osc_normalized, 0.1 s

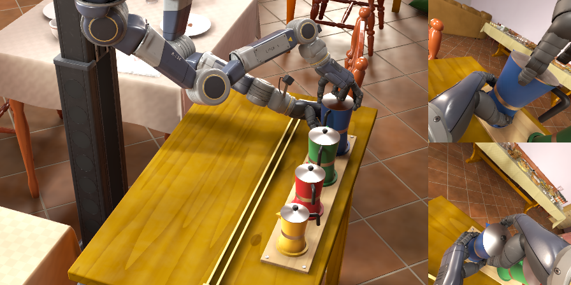R 584 141 162, -1 1 -100, 100 9 -1, 81, tips 15 2 124, 24 98 125, 6 98 126, -10 43 56, -22 41 51. L 581 149 51, 75 -46 -48, -52 -85 0, 71, tips 14 0 125, 24 -86 126, 6 -87 125, -9 -40 60, -21 -40 54. Base. Camera 827 -1453 1159, -29 76 -59, 93 36 0

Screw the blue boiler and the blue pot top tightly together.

[0.003, 0.002, -0.001, -0.001, -0.003, -0.289, -0.38, 0.000, 0.000, 0.000, 0.000, 0.000, 0.000, 0.000, 0.000, 0.000, 0.000, 0.000, 0.000, 0.000, 0.000, 0.000, 0.000, 0.000, 0.000, 0.000, 0.000, 0.000, -0.19, 0.002, 0.010, -0.004, -0.005, -0.008, 0.000, 0.004, -0.010, 0.000, 0.000, 0.000, 0.000, 0.000, -0.001, -0.006, 0.000, 0.000, 0.000]
